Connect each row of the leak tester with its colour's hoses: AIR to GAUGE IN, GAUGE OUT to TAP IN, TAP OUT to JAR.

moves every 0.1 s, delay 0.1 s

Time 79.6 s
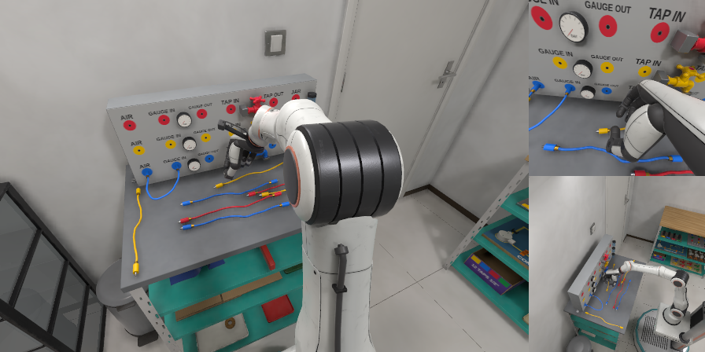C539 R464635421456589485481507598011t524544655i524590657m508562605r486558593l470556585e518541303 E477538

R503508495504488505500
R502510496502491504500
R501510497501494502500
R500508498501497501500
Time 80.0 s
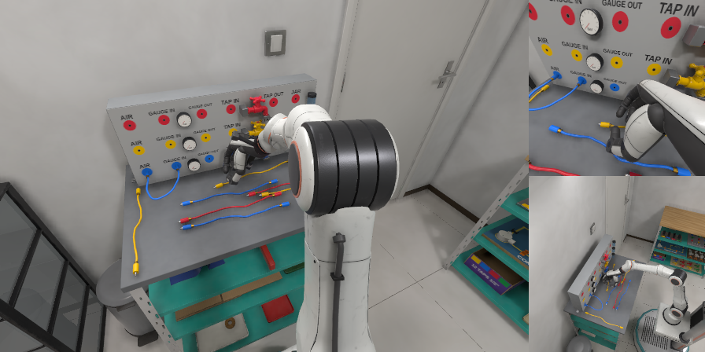C539 R465639419455587482464501593011t524544655i524590657m508562605r486558593l470556585e519543307 E477538

R501505498
hold
hold
hold
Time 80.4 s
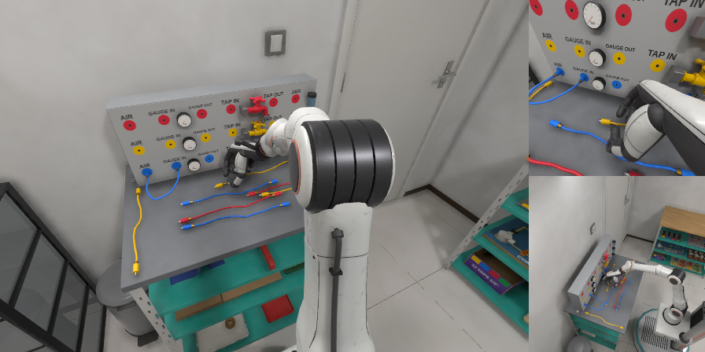C539 R465641419454587482463500593011t524544655i524590657m508562605r486558593l470556585e519543308 E477538

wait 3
R494501499500496500500
R488503499500491500500
R485505500500489500500
R486506499500491501500
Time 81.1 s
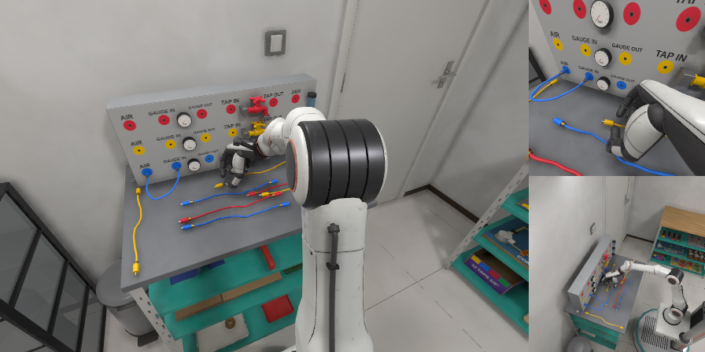C539 R461643418457587477453500588011t524544655i524590657m508562605r486558593l470556585e518545312 E477538

R490508499500495501500
R495509499
R498509499
R500507499
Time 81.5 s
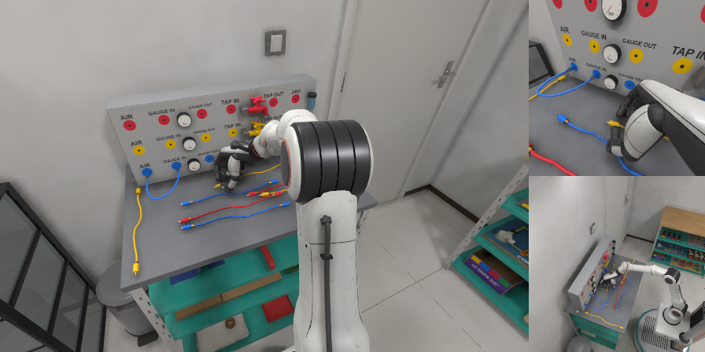C539 R458647418458587475449500586011t524544655i524590657m508562605r486558593l470556585e517547316 E477538

hold
R501501499
hold
hold
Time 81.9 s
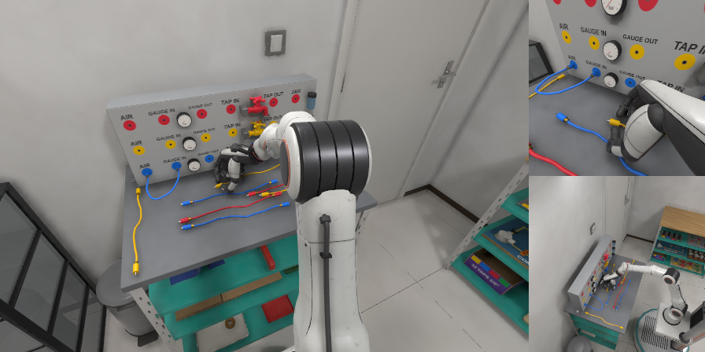C539 R458648418457587475449500586011t524544655i524590657m508562605r486558593l470556585e517547316 E477538

R500499500
R500501500
R500502499
R501503499
R501503499t501502500i501496500
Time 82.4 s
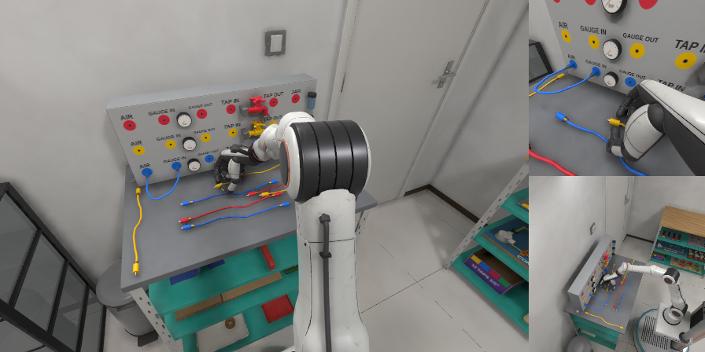C539 R458649418457587475449500586011t524544655i525590657m508562605r486558593l470556585e517547316 E477538

R501504499t501505500i501495500
Rt500504500i500495500
R500503499t499503500i500495500
Rt499503500i500495500
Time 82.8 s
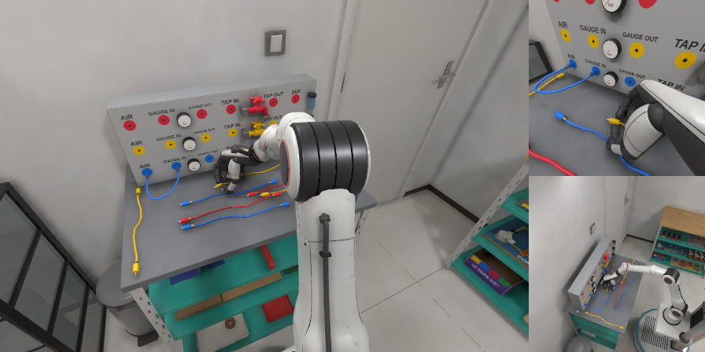C539 R458649418457587475450500586005t526547655i525585657m508562605r486558593l470556585e517547317 E477538

Ri501495500
Rt499503500i501495500
R500503499t498504500i500495500
Rt499500500i499500500
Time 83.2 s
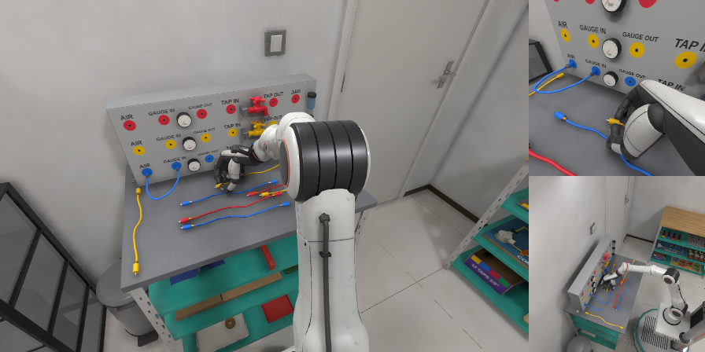C539 R458649418457587475450500586001t526549655i526580657m508562605r486558593l470556585e517548317 E477538

Rt499505498i500495497m500500499r500500499l500500498
R500504499t500510496i502490495m500500495r499500496l501500496
Rt500514494i502487493
Ri502488494m500500495r500500496l501501496
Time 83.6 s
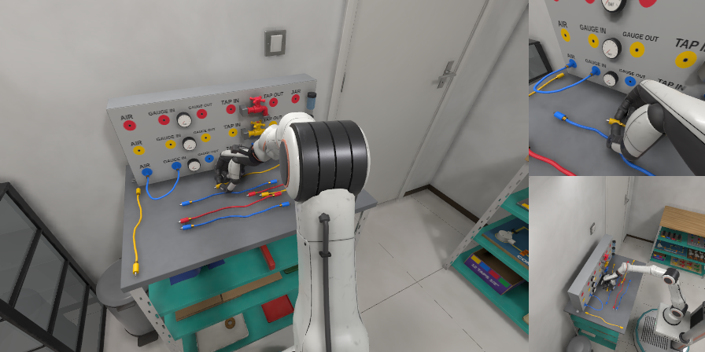C539 R458649418457587475450500586000t526550654i526578656m509562601r486557590l470556581e517548317 E477538

Rm500500496r500501496l501501496
Rm500500496r500501496
Rm500500496r500501496l500501497
Rm500500496r500501496l500501497
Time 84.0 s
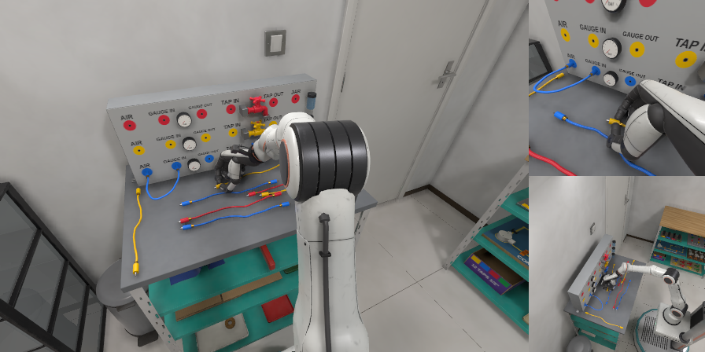C539 R458649418457587475450500586000t526550654i526577656m509562595r486558585l470557577e517548317 E477538

R501501499m500500496r500501496l500501497
R504490499501500500500m500501496r499501496l500501497
R509477499501501500500
R513461498502502501500t501514494i502488494m500502498r499502498l500501498
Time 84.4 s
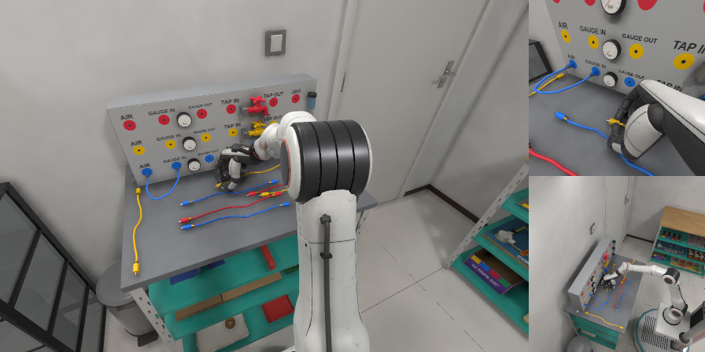C539 R460645418458587476450500587000t525550654i526578656m509563590r486559580l469559573e518546314 E477538

R516452497502503501500t501512495i502489495m500501498
R518447498t501513494i502488494r500502499
R520445500
R522445503499498500500
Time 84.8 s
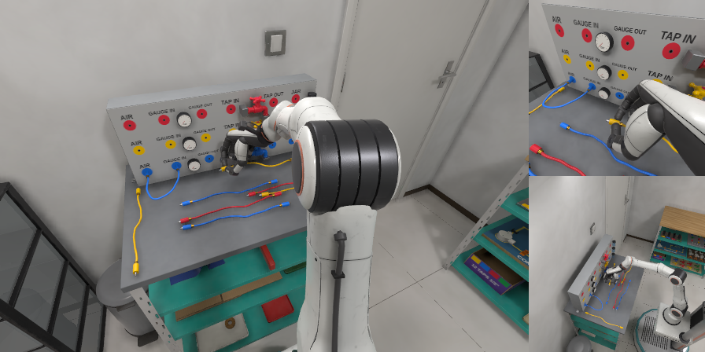C539 R467623418456587479453497588000t525550654i526578656m509564589r486561579l469559572e521542305 E477538

R523447504499497500500
R525448505498497500500
R526447505
R527447504
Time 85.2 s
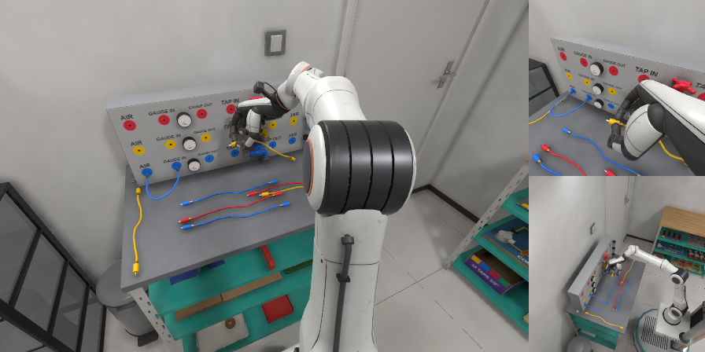C539 R477600421456587477450498587000t525550654i526578656m509564589r486561579l469559572e524542305 E477538

R527448503
R530451504500500500500
R535455504
R544464504
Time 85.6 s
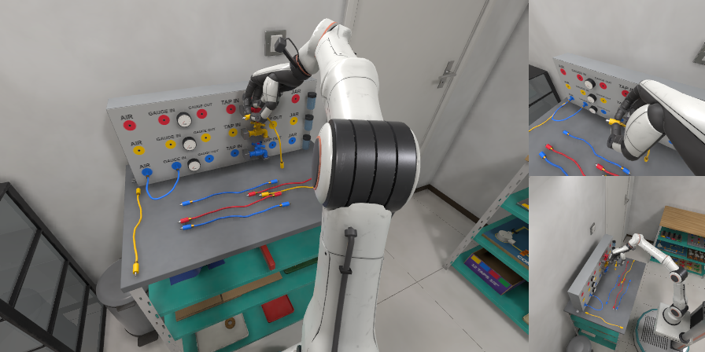C539 R491579423456587477450498587000t525550654i526578656m509564589r486561579l469559572e527543309 E477538

R550476503499500501500
R554489495498499501500
R554498484497499501500
R552502476497499502500
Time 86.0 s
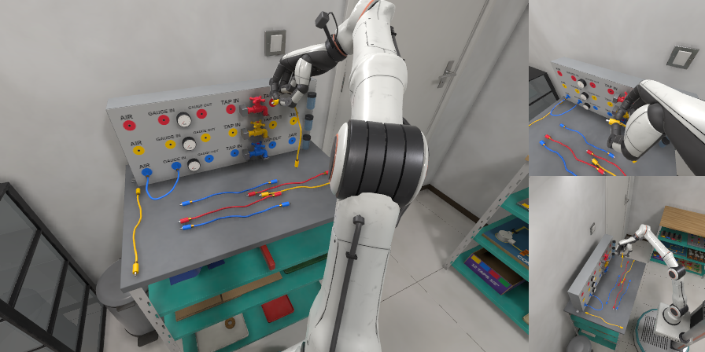C539 R513573421455586476450498587000t525550654i526578656m509564589r486561579l469559572e534546313 E477538

R551502470
R548503467498499501500
R545502467
R541503469498499500500
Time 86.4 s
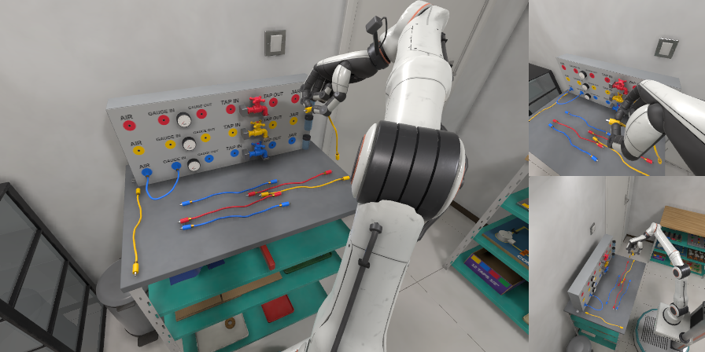C539 R534574408453585475450498587000t525550654i526578656m509564589r486561579l469559572e540544306 E477538

R535502471498499500500
R527501476498499500500
R520501481
R511501489
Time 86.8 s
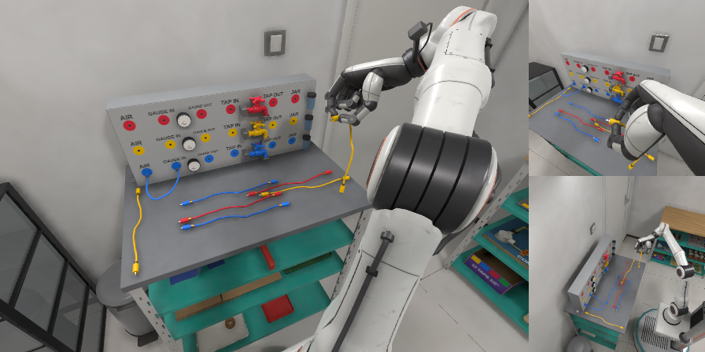C539 R546575398453584474450499587000t525550654i526578656m509564589r486561579l469559572e542543302 E477538

R503500496
hold
Rt501510496i502491495
Rt500506498i501495498
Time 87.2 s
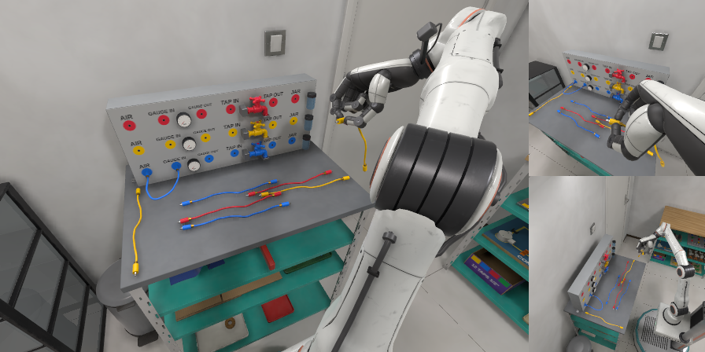C539 R547575397453584473450499586000t525550654i526578656m509564589r486561579l469559572e542543302 E477538

hold
R499500499
R498500499i501494497
hold
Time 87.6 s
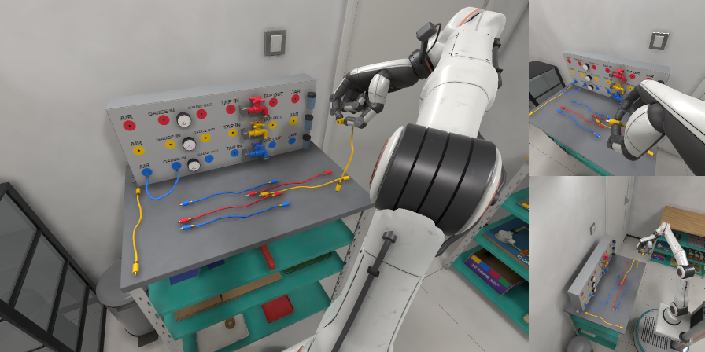C539 R547575397453584473450500586000t524550655i526578657m509564589r486561579l469559572e542543302 E477538

hold
hold
hold
hold
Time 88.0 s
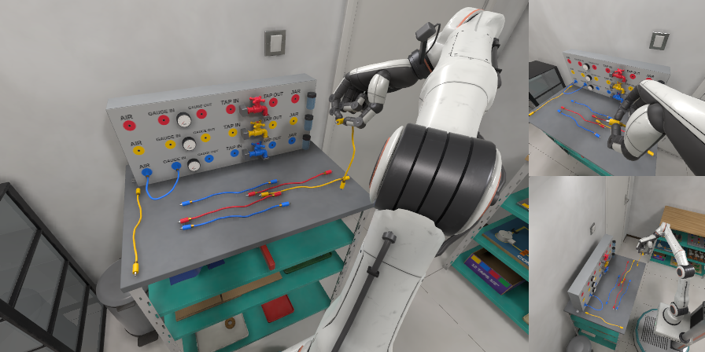C539 R547575397453584473450500586000t524550655i526578657m509564589r486561579l469559572e542543302 E477538

hold
R496512496
R491526492
R483535488
